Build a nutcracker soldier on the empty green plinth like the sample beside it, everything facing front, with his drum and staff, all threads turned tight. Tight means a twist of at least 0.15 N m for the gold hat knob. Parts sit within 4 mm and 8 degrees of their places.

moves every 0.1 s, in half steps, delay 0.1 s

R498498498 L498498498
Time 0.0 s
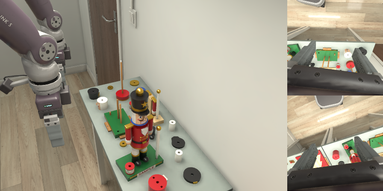C536 R447616370500600500473500596094e421504333 L425632454499600499473501596094e403513428

B502502501
B506509503
R500500498 L500498498 B513518506
B520526508
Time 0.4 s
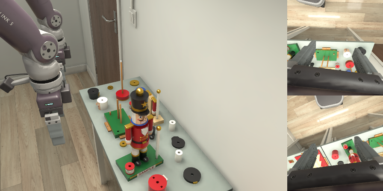C536 R448616372500600500472500596094e422505335 L425631456499600499472500596094e404513430

B526534511
B530541513
B534547515
B537551517
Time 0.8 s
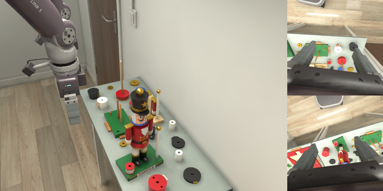C536 R454616393500600500469500595094e428505353 L428632476499600499469501595094e407513447

B539554518
R498498500 B540555518
B541556518
B539553517
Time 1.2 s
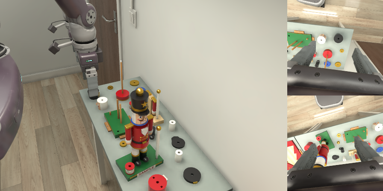C536 R460616425500600500464500593094e437505382 L430632506499600499464501593094e411513475

B537550516
B533546515
B529539513
B524532510
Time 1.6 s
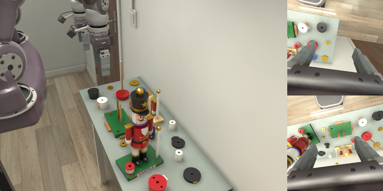C536 R465616454499600500460500592094e443504410 L431632533499600499460501592094e413513502

B518524508
B511516505
B505507502
hold
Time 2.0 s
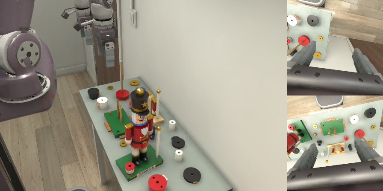C536 R466616466499600500458500591094e446504425 L431632545499600499458501591094e413512515

hold
R513508489 L515498479500508500500 B500500500
R531526488 L534504466500518500460
R549554481 L554522451500530500460
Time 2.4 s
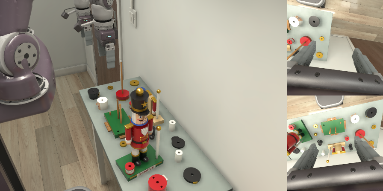C536 R468617464500600500458500591094e447505425 L432631542500600499462501592094e414512515

R557576473500498500460 L565540437500538500462
R560586469500498500460 L572548428500542500500
R560586467500498500475 L574546428500542498500
R558586467 L577546432498542498500
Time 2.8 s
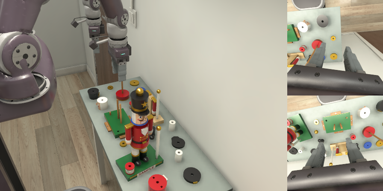C536 R480634460498600499457500590048e458514430 L446640530498600499488500599048e426517511

R558586469 L583544440498542498500
R558588469 L590542449500542498500
R560586469502498498500 L594540457500542498500
R560588469 L598538461500544498500
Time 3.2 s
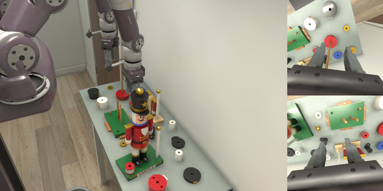C536 R493653454498600499457500590048e471529432 L464650519498600499518501598048e440526505

R560588469 L600536465500544498500
R559586471500498498500 L601534469498542498500
R557582471 L601534471498542498500
R547570476 L601538473500542498500
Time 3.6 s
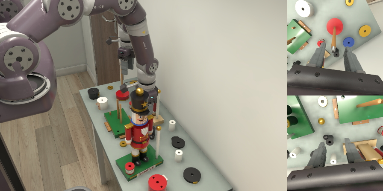C536 R506671448498600499455500590048e483547430 L486658512498600499548502588048e451539498

R535550482 L595546475500542498500
R517524489 L577562480500542498500
R504506496 L557578485500540496500
R498498500 L534574492500534496500
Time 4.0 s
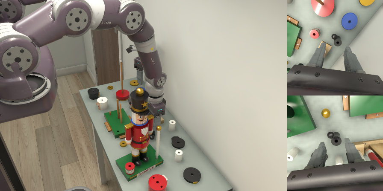C536 R512681444498600500455500589048e488559427 L504670507497600499572502569048e460558493

L514560497500524496500
L502534500500514498500
hold
hold
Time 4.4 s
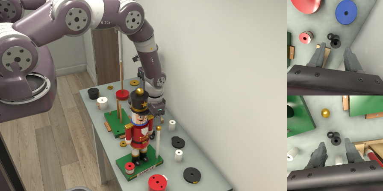C536 R512681445499600500455500589048e488559427 L508680507498600499582502557048e461574492

hold
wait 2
R498496500 L496496500
hold
hold
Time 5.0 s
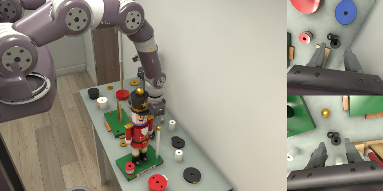C536 R512681445499600500455500589048e488559427 L508680507499600499582502557048e461574492

hold
R498524502500498500500
R498546504
R500544502
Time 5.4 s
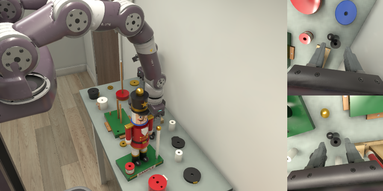C536 R512682445499600500455500589048e488561427 L507680507499600499582502557048e461573492

R500530500
R498516498
hold
hold
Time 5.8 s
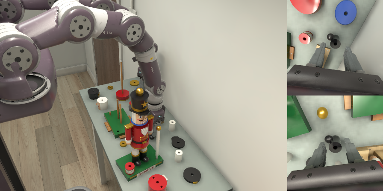C536 R512690445499600500455500589048e488568428 L507680507499600499582502557048e461573492

R498496500500500498477 L498498498
hold
hold
hold
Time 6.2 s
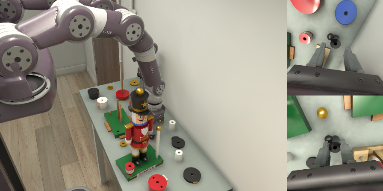C536 R512690445499600499455500589029e488568428 L507680507499600499582502557048e461573492

hold
R498498498500500500496
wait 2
R496474500500506500500
R490446503500516500500
R470428510500534500500
R451424519500550500500
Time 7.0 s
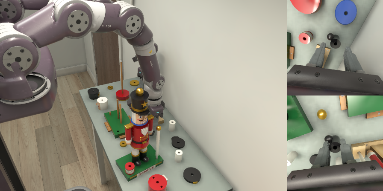C536 R511683446500600500462500593029e488563428 L508680507498600499582502557048e461573492

R435426525500558502500
R425430530500562502500
R421432530500562502500
R421432528500562502500
